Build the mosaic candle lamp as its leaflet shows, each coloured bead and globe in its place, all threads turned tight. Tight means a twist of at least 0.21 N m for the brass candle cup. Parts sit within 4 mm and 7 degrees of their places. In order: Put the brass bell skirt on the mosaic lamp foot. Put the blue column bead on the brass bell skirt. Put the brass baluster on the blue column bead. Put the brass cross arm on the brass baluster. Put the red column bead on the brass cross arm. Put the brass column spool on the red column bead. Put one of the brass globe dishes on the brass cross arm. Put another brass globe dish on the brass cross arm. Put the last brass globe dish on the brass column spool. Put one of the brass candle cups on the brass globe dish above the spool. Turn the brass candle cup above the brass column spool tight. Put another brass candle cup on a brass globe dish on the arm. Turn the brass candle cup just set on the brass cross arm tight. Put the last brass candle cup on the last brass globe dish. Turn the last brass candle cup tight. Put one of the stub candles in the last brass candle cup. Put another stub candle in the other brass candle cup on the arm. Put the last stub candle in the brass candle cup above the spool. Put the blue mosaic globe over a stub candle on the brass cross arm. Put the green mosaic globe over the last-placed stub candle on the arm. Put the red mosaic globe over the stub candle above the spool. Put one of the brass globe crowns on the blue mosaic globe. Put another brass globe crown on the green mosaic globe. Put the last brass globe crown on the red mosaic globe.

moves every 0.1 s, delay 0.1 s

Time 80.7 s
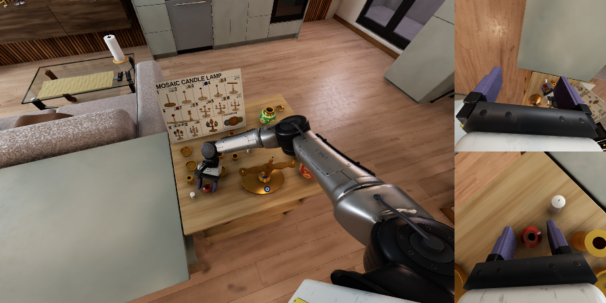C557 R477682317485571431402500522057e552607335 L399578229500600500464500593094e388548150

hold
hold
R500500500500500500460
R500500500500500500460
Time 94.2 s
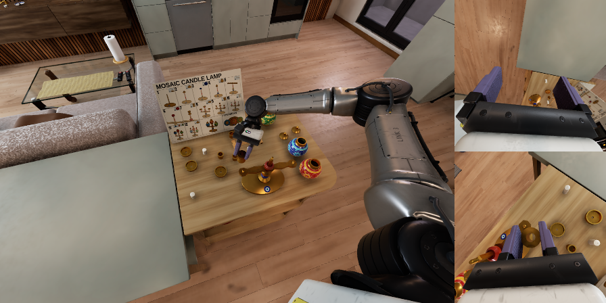C557 R518634333474571434407500536031e602575335 L399579229500600500464500593094e388548150

R548476505500491499500
R546477506500492499500
R542479505499492500500
R532485504499494500500
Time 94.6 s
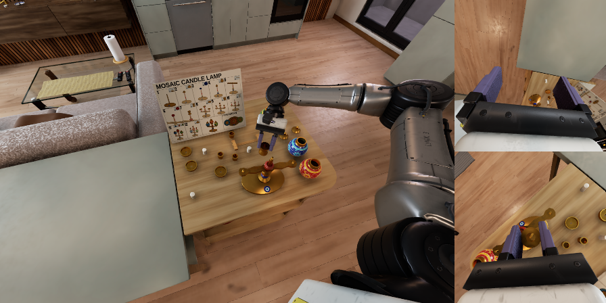C557 R535626335481571433404500527031e612572330 L399579229500600500464500593094e388548150

R519490503500496500500
R509495502
hold
hold
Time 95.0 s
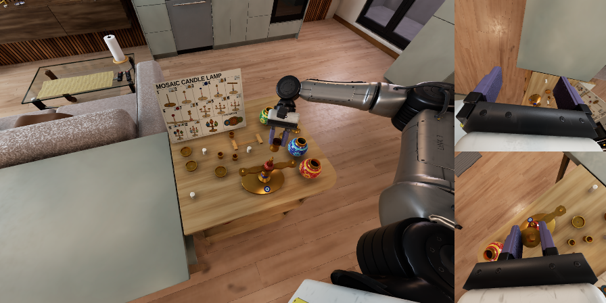C557 R542622336485571432402500522031e618571327 L399579229500600500464500593094e388548150

hold
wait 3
R498501493
R496502486499500500500
R496506482
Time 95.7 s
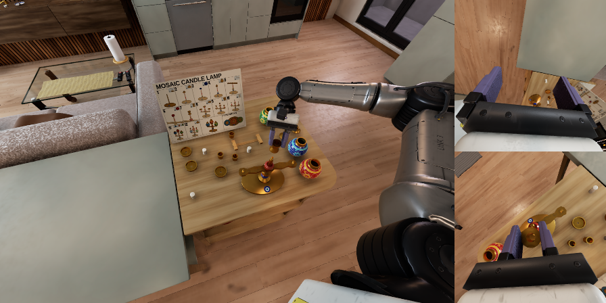C557 R542622334485571431402500522031e618571326 L399579229500600500464500593094e388548150

R496509483
R498511489
R499512497
R500511501
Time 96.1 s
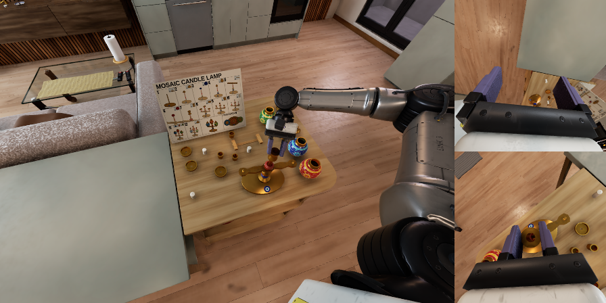C557 R541627329485570431402500522031e618572326 L399579229500600500464500593094e388548150

R500510501
R500513500
R500517500
R500518500
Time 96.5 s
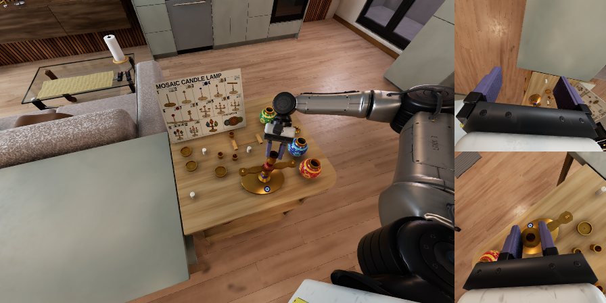C557 R540633329485571431402500522031e617574327 L399579229500600500464500593094e388548150

R500517500
R500512500
R500507500
R500503501
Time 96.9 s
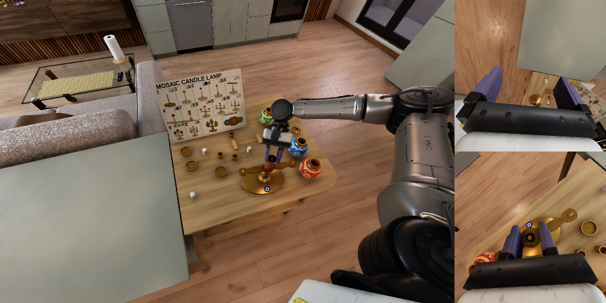C557 R540639329485571431402500522031e616575328 L399579229500600500464500593094e388548150

R500501501
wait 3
R500501499500500500523
hold
hold
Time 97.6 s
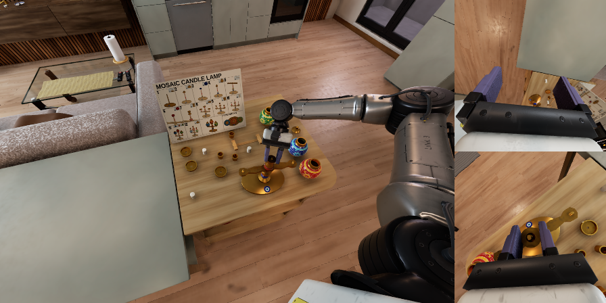C557 R540639329485571431402500522033e616575328 L399579229500600500464500593094e388548150

hold
hold
hold
R501497504
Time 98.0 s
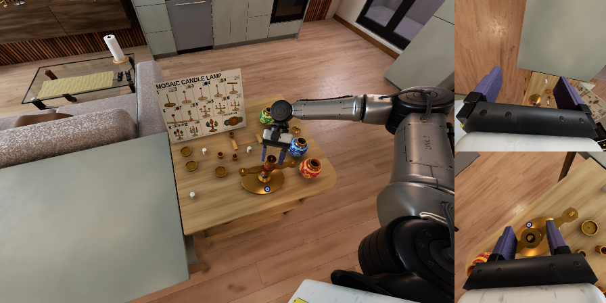C557 R540639329485571431402500522054e616575328 L399579229500600500464500593094e388548150

R503492510
R502485519
R500479526500502500500
R487481525500505500524e489494508
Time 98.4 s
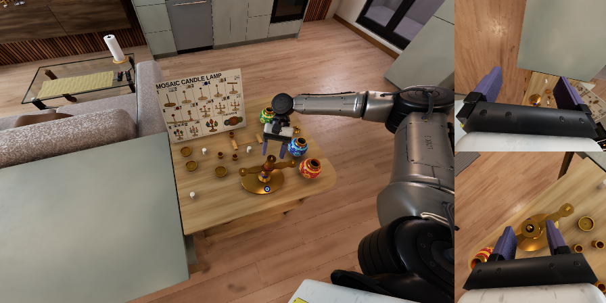C557 R541633336484571431403500523054e615574328 L399579229500600500464500593094e388548150

R468489517500510500500e481496512
R451497509500514500500e476500514
R444504505500517500500e472502515
R443510505500518500500e471504514
